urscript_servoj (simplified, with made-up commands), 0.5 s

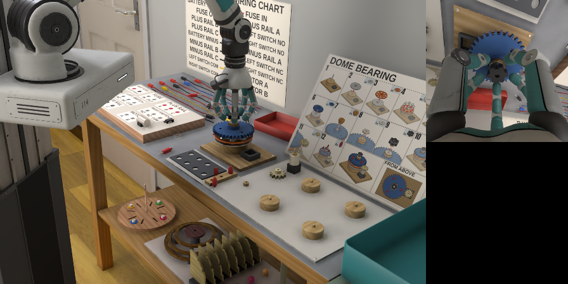R joints -56 45 100 0 35 -50, 366 449 110, 0 0 -100, -26 97 0, 48, tips 0 -32 146, 30 -10 146, 18 26 146, -19 25 146, -30 -10 147. Torso joints 815. Base. Camera 686 -938 682, -24 87 -42, 96 27 0
servoj([-0.9703, 0.7873, 1.7445, 0.0012, 0.6093, -0.8663])
rq_move(178)
set_thumb([0.000, -0.032, 0.146])
set_index([0.030, -0.010, 0.146])
set_middle([0.018, 0.026, 0.146])
set_ring([-0.019, 0.025, 0.146])
set_little([-0.030, -0.010, 0.147])
set_torso([0.815])
set_base([0.000, 0.000, 0.0000])

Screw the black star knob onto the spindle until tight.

servoj([-0.9706, 0.7858, 1.7486, 0.0022, 0.6008, -1.9162])
set_thumb([0.000, -0.033, 0.146])
set_index([0.031, -0.010, 0.146])
set_middle([0.018, 0.025, 0.147])
set_little([-0.030, -0.009, 0.147])
